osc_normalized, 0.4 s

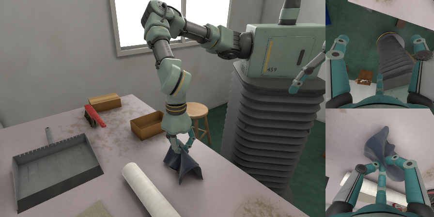R 457 -403 73, -2 4 -100, 63 77 1, 5, tips 0 -2 146, 20 9 144, 5 5 145. L 452 -30 301, 0 0 -100, 0 -100 0, 142, tips 0 82 147, 71 -41 147, -71 -41 147. Camera 940 -355 480, -87 -17 -46, -18 98 -2

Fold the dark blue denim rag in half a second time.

[-0.289, 0.296, 0.051, 0.210, 0.129, 0.313, 0.44, 0.000, 0.000, 0.000, 0.000, 0.000, 0.000, 0.000, 0.000, 0.000, 0.000, 0.000, 0.000, 0.000, 0.000, 0.000, -1.00, 0.000, 0.000, 0.000, 0.000, 0.000, 0.000, 0.000, 0.000, 0.000]
